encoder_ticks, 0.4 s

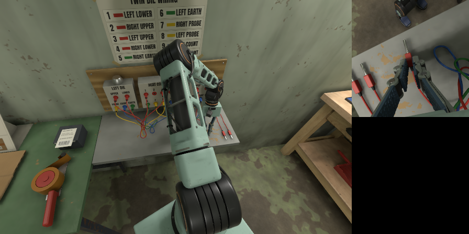R joints 15 63 -42 92 41 60 140, 357 -321 35, -23 16 -96, 53 85 2, 12. Torso joints 413. Camera -12 95 748, 58 -34 -74, -50 -87 0
2214,2769,1574,3091,2512,2729,3642,12,413

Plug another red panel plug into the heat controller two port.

2134,2650,1541,3148,2389,2731,3499,0,413
